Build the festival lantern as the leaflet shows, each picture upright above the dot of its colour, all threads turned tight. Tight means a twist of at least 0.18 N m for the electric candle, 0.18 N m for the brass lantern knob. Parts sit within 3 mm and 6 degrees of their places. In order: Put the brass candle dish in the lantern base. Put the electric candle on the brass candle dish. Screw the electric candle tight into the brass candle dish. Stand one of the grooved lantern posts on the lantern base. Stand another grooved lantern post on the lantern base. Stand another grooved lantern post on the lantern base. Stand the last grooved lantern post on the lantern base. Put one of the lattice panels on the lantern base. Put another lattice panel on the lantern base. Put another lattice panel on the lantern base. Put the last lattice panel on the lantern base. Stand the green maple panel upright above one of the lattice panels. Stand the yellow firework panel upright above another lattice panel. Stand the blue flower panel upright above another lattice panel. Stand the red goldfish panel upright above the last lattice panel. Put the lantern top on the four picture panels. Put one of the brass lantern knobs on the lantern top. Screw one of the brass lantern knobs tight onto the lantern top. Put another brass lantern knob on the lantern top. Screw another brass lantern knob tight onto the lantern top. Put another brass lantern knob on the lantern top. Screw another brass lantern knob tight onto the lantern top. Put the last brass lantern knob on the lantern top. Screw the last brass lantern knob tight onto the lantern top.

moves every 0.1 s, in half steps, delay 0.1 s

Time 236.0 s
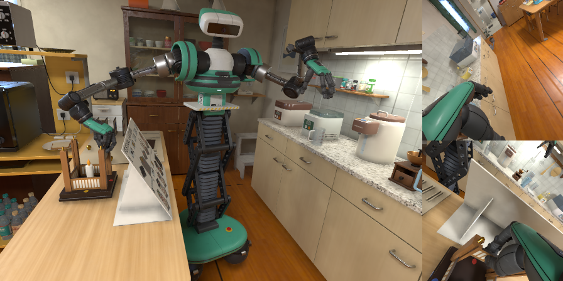C519 R398594471501600500599499517000t515537624i524551626m506553624r490543556l478542551e393529542 L606528493500600499453501588096t515512623i521394624m504394625r487393622l472396602e616530580

R500558500499494503500
R500558500498494501500
R500556500498494501500
R501552502
R503540501500496500500
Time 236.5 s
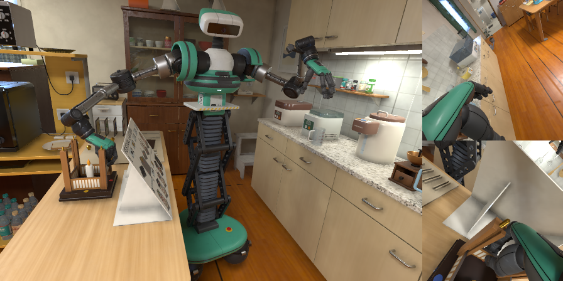C519 R397609471499600500597501522000t515537624i524551626m506553624r490543556l478542551e396532536 L606528493500600499453501588096t515512623i521394624m504394625r487393622l472396602e616530580

R503528501
R502514499
Ri498496498m500497499
hold
hold
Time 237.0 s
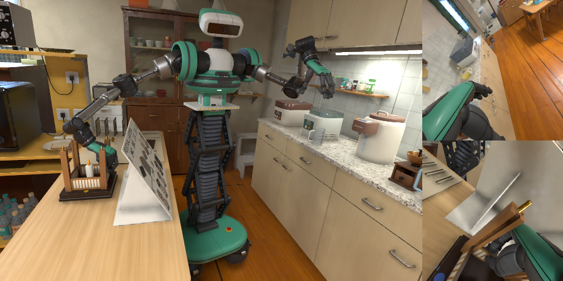C519 R398616471499600500597501524000t516536624i524551626m506552624r490543556l478542551e399536533 L606528493500600499453501588096t515512623i521394624m504394625r487393622l472396602e616530580

Rt502511497i500497499m500498499
Rt501504499i500499500m500499500
Rt500499500i500501500m500501500
Rt500499500
Rt500498500i500502501m500502500
Rt500499500i501507502m500503500
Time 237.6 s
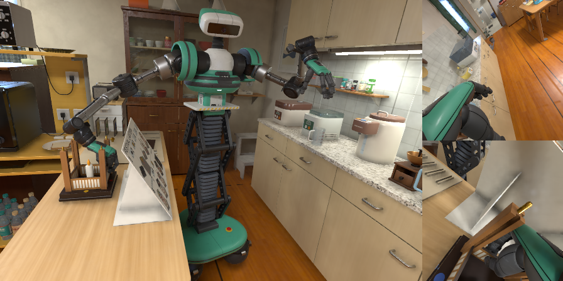C519 R398616472499600500597501524003t515534625i523551626m506553624r490543556l478542551e399536534 L606528493500600499453501588096t515512623i521394624m504394625r487393622l472396602e616530580

Rt500496499i501509500m500506500r500499501l500499501
Rt500494500i499510500m500508501r500499502
R500498500t500496500i500508499r500499505l500499504
Rt500499500i500505499r500499504l501499504
Rt500502500i501501499r500499506l501499506
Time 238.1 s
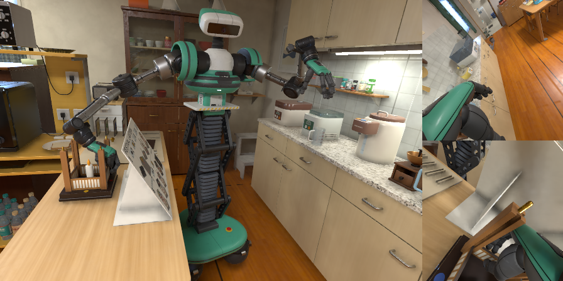C519 R398616471499600500597501524019t515529624i523563626m506562625r490542559l478540553e399536534 L606528493500600500453501588096t515512623i521394624m504394625r487393622l472396602e616530580

Rm500501500r500499505
Rt500501500r500499505l501499504
Rr500500502l500500502
Rr500500501
hold
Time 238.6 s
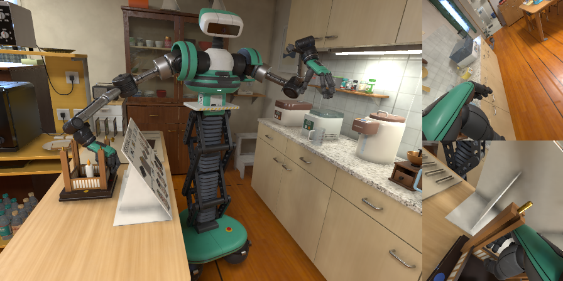C519 R398616471499600500597501524018t515530624i524563625m506563625r490540566l478539559e399536534 L606528493500600500453501588096t515512623i521394624m504394625r487393622l472396602e616530580

hold
R497470499l501500500e486474507
R496436501e473456521
R496404501
R497390502
R499382503500502500500
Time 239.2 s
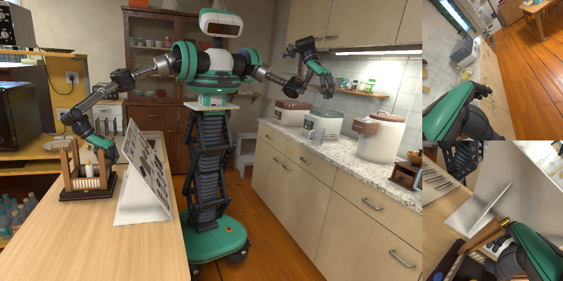C519 R397605471499600500597501524018t515530624i524563625m506563625r490540566l479539559e395529537 L605528493500600500453501588096t515512623i521394624m504394625r487393622l472396602e616530580

R499384506500504500500t500499500i500501500m500501500
R490394521502512499500
R481406539502522499500
R472436559503532501500
R468462572503538501500
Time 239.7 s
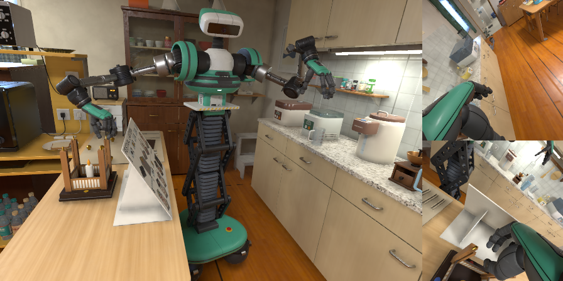C519 R396577475499600499599501516020t515529624i524564625m506564625r490540566l479539559e391527548 L606528493500600500453500588096t515512623i521394624m504394625r487393622l472396602e616530580

R466480578502540499500e503524594
R467482577502540499500
R468484574502540499500
R470484573502540499500
R468484574502540499500e529532572
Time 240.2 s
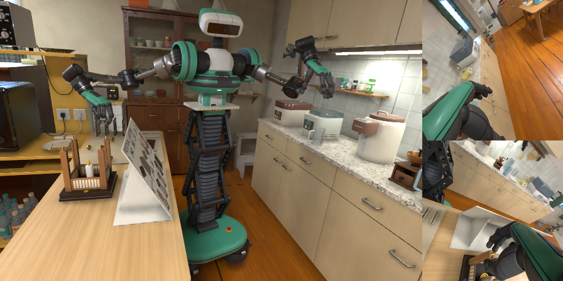C519 R388570494499600499598501482020t515529624i524564626m506564625r490540566l479539559e392533571 L605527493500600499453501588096t515512623i521394624m504394625r487393622l472396602e616530580

R470484573502540499500e534536566
R470484573502540499500
R470484573502540499500
R468484574502540499500
R468486574500540500500
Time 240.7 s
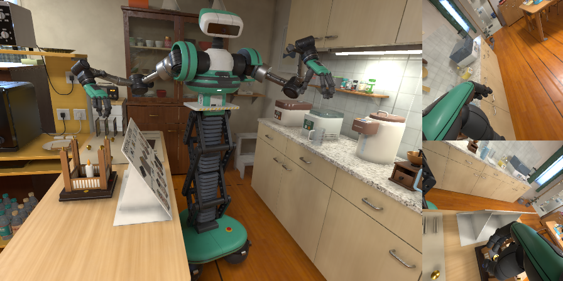C519 R379566513500600500585500448020t515529624i524564626m506564625r490540566l479539559e400540589 L606528493500600500453501588096t515512623i521394624m504394625r487393622l472396602e616530580

R468488574500540500500
R470490573500540500500
R470492573502540499500
R470494573502540499500e540510538
R470498573500540500500e541522525
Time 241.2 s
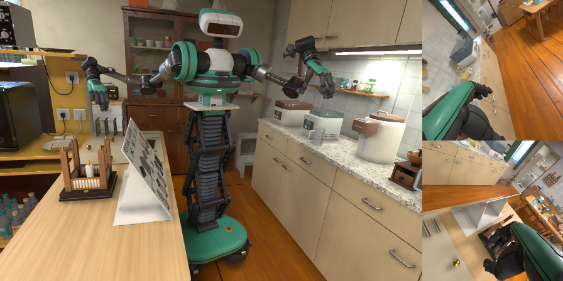C519 R371563531500600499562500421020t515529624i524564626m506564625r490540566l479539559e409541604 L606528493500600499453501588096t515512623i521394624m504394625r487393622l472396602e616530580

R470502573501540502500e540520524
R470504573503540501500
R470504573502538499500
R470506573500538500500
R470508573500540500500e534512515
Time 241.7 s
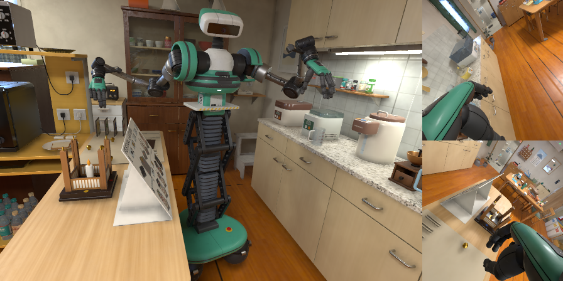C519 R363563550500600500530500405020t515529624i524564626m506564625r490540566l479539559e419544611 L606528493500600500453501588096t515512623i521394624m504394625r487393622l472396602e616530580

R470510573501540502500e531522503
R470512573501540502500e528520503
R470516573501540502500e524522496
R468518572500540500500e519530485
R470522570502540499500e514530481
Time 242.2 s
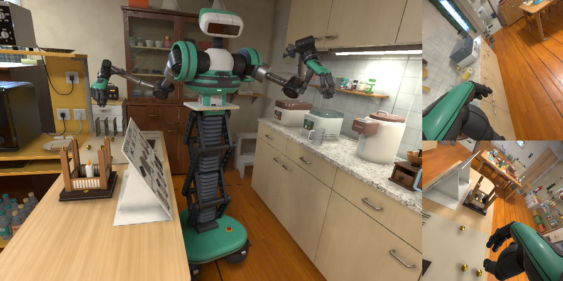C519 R354565569499600499495499400020t515529624i524564626m506564625r490540566l479539559e427549613 L606528493500600500453501588096t515512623i521394624m504394625r487393622l472396602e616530580

R468524572502540499500e509526482
R470524573503540501500e508522483
R470526573501540502500e508514490
R470528570501540502500e507510493
R470530570503540501500e505506497
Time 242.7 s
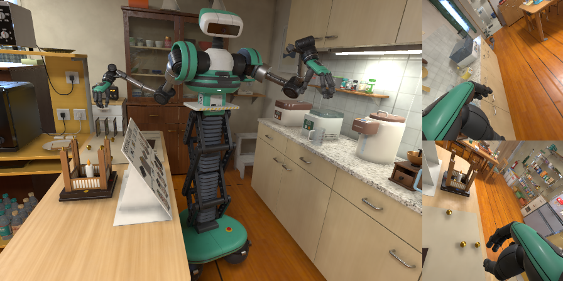C519 R346571588499600499460499409020t515529624i524564626m506564625r490540566l479539559e430555609 L606527493500600499453501588096t515512623i521394624m504394625r487393622l472396602e616530580

R468532572503538501500e503502501
R467532573501540502500
R467530573501540502500
R468530572503540501500
R470532573503540501500
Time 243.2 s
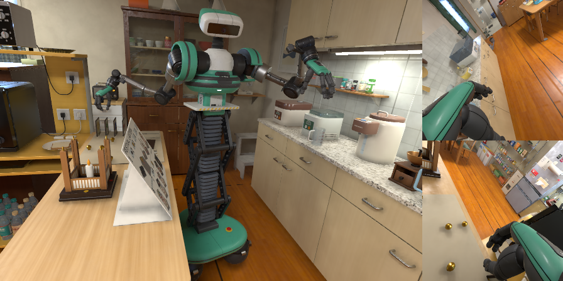C519 R338579607499600499430499428020t515529624i524564626m506564625r490540566l479539559e431555609 L606528493500600499453501588096t515512623i521394624m504394625r487393622l472396602e616530580

R468532572501540502500
R467530573502540503500
R466530571504540502500
R467530570503540501500e478490496
R471532565501536502500
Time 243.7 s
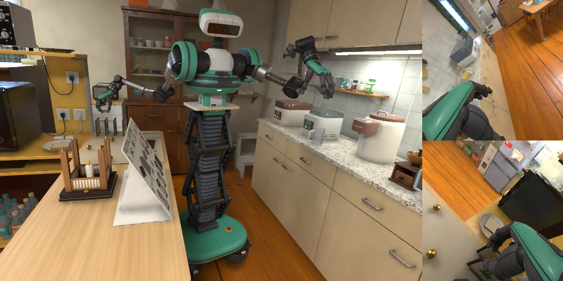C519 R330588626499600500410499457020t515529624i524564626m506564625r490540566l479539559e428552610 L606528493500600499453501588096t515512623i521394624m504394625r487393622l472396602e616530580

R480538542501524502500
R490540521504512502500
R495528503
hold
R499500498500500500500
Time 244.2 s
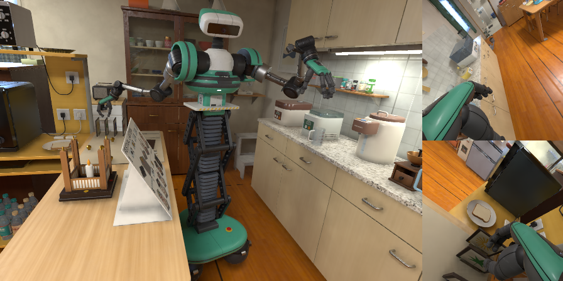C519 R325597636499600501403499475020t515529624i524564626m506564625r490540566l479539559e425551609 L605527493500600499453501588096t515512623i521394624m504394625r487393622l472396602e616530580

hold
hold
R498520501
R498542501
R500550500
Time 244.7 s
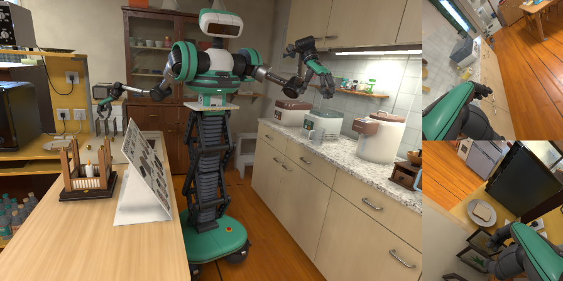C519 R325600636499600500403499475020t515529624i524564626m506564625r490540566l479539559e424551608 L606528493500600499453501588096t515512623i521394624m504394625r487393622l472396602e616530580

R500542500
R502524499
hold
hold
hold
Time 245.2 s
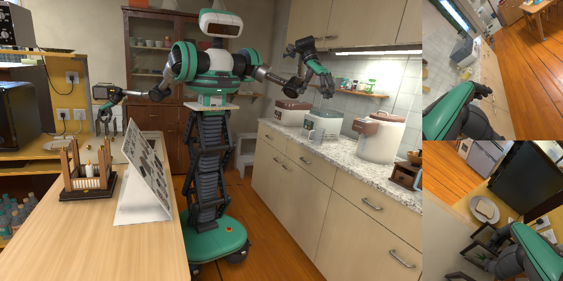C519 R325606636498600500403499475020t515529624i524564626m506564625r490540566l479539559e423552607 L606528493500600499453501588096t515512623i521394624m504394625r487393622l472396602e616530580

R500500500t500503500i500497500m500497500
Rt500505500i500494500m500495500
Rt500505500m500495500
Rt500505500i500494500m500495500
Rt500504500i500494500m500495500
Rt500504500i500494500m500495500
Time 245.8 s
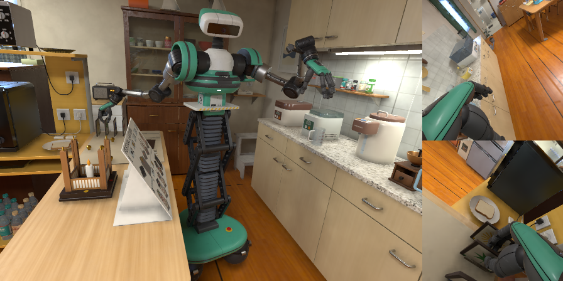C519 R325607636499600501403499475009t515535624i524558626m506559625r490540566l479539559e423552607 L605528493500600499453501588096t515512623i521394624m504394625r487393622l472396602e616530580

Rt500505500i500494500m500495500
Rt500501499i499498499m500499499
Rt501506498i499496498m500498499
Rt501511496i498494497m499496498r500500497l500500497
R500496500t502516494i499496497m499495497
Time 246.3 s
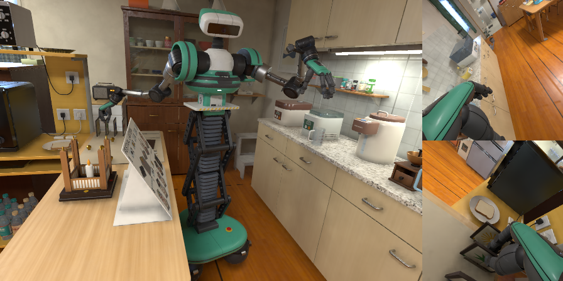C519 R325606636498600501403499475002t515536625i524552626m506554625r490540566l479539559e423552607 L606528493500600499453501588096t515512623i521394624m504394625r487393622l472396602e616530580

R500472500t502515495m500497498r500500497
R498446501t502516495i498494497m500495498r500500497l501501498
R499436503t501514496i498492497l501501498
R501446502i498491497m499493497r500500497l501501498
R500468500r500501497l500500498
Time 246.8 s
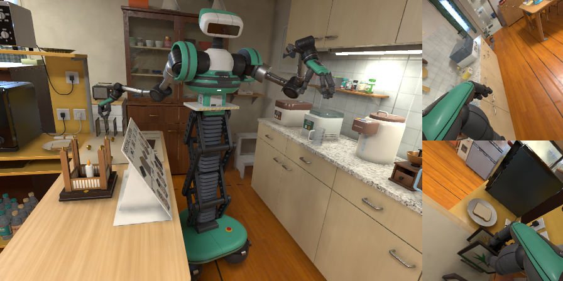C519 R325598636498600501403499475000t515539624i524554626m506554625r490540561l479540555e424551609 L605528493500600499453501588096t515512623i521394624m504394625r487393622l472396602e616530580

hold
R500500500500500500500r500501497l500500498
R500500500
hold
R502496496t502514495r500501499l500501499
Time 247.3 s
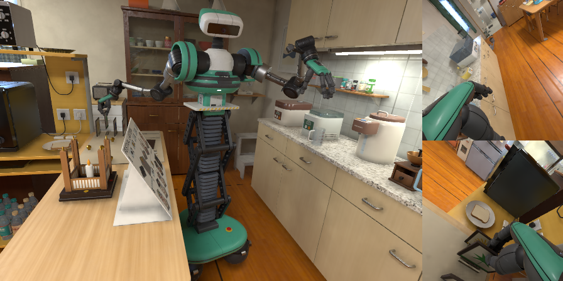C519 R325594636498600501403499475000t515538624i524553626m506554625r490541557l479540552e425551610 L605528493500600499453501588096t515512623i521394624m504394625r487393622l472396602e616530580

R508482483e510514493
R515466466e523522492
R525458437e538536484
R536460413e543548471
R543464402500500500500e540556456
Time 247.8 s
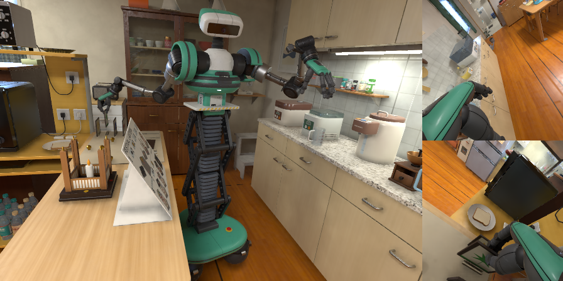C519 R329587627498600501403498475000t515538624i524553626m506554625r490542556l478541551e432558606 L605527493500600499453501588096t515512623i521394624m504394625r487393622l472396602e616530580

R543462399e531552446
R543462399e525544445
R541462400502500499500e522536449
R541462400e515536440
R541462400e512532442
